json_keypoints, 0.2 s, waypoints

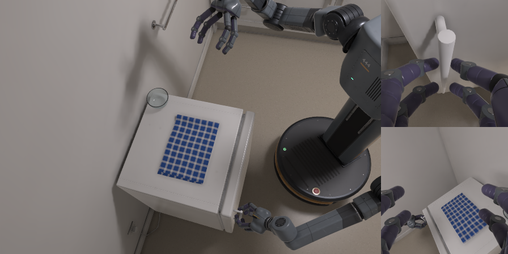R 549 -393 874, 80 40 -45, 27 -91 -32, 120, tips 22 -71 176, 22 67 176, -22 67 176, -22 -68 176. L 712 109 210, 39 -57 -72, -82 -57 0, 16, tips 22 17 176, 22 -18 176, -22 -18 176, -22 18 176. Camera 854 271 1741, -9 -42 -90, -87 47 -13
{"right": {"points": [453.3, -441.0, 927.9, 530.3, -330.0, 896.0, 568.4, -457.0, 851.9], "thumb": [22.1, -71.4, 176.3], "index": [22.1, 67.5, 176.4], "middle": [-22.1, 67.5, 176.4], "ring": [-22.1, -67.5, 176.3]}, "left": {"points": [665.1, 176.8, 296.6, 697.3, 98.5, 209.7, 727.1, 119.2, 209.6], "thumb": [22.1, 17.5, 175.9], "index": [22.1, -18.1, 176.1], "middle": [-22.1, -18.1, 176.1], "ring": [-22.1, 18.1, 176.1]}}

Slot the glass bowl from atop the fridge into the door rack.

{"right": {"points": [484.0, -459.4, 879.6, 561.4, -366.6, 824.9, 590.5, -473.5, 801.7], "thumb": [22.1, -59.6, 176.3], "index": [22.1, 50.3, 176.3], "middle": [-22.1, 50.3, 176.3], "ring": [-22.1, -50.4, 176.3]}, "left": {"points": [665.7, 175.5, 296.9, 704.3, 102.0, 209.6, 721.2, 113.8, 209.6], "thumb": [22.1, 9.4, 175.9], "index": [22.1, -8.8, 176.2], "middle": [-22.1, -8.8, 176.2], "ring": [-22.1, 8.8, 176.2]}}
